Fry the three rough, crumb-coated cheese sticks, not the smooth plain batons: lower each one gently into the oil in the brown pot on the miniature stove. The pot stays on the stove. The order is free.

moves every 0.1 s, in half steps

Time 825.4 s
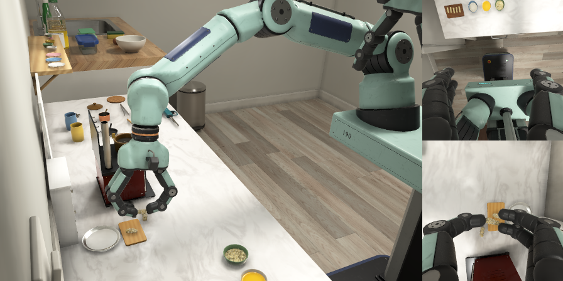C527 R465636427493597475406485470023t500476658i515520659m485522660e537531488 L589548422500600500459500591153t500592677i515409678m485409678e671465391

R521464559500536497500
R521468559500534497500
R520470560498534496500
R517468561498536496500
R513468563500536497500
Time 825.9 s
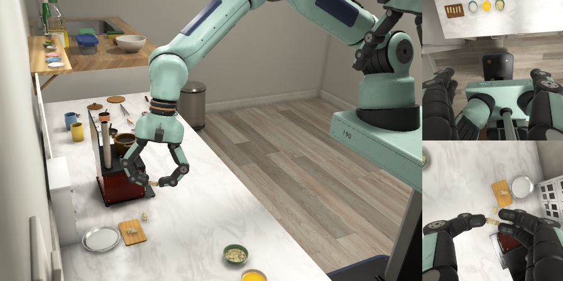C527 R470627443487596477401487503023t500476658i515520659m485522660e543512497 L589548422500600500459500591153t500592677i515409678m485409678e671465391

R509466564500536497500
R498464569500536497500
R485462569500536497500
R469464567498536496500
R457466563497536498500
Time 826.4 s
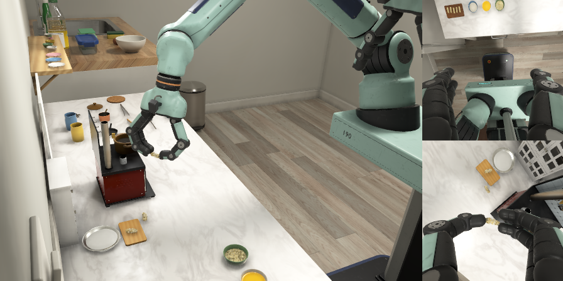C527 R467617461482596481407490537023t500476658i515520659m485522660e549501504 L589548422500600500459500591153t500592677i515409678m485409678e671465391

R448468558498536499500
R446472554498534499500
R445476549498534499500
R448480546500534500500
R454486538499530502500
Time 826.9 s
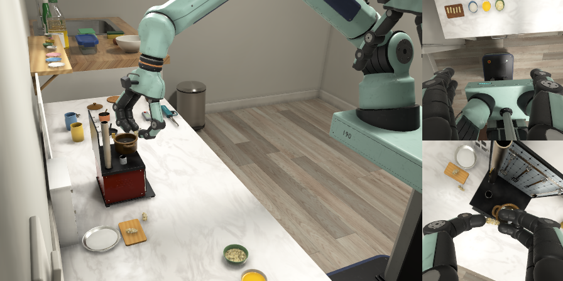C527 R453610476477596486424492565023t500476658i515520659m485522660e547504505 L589548422500600500459500591153t500592677i515409678m485409678e671465391

R461492531499524502500
R470502523500518500500
R481508515500512500500
R491508506
R498502503
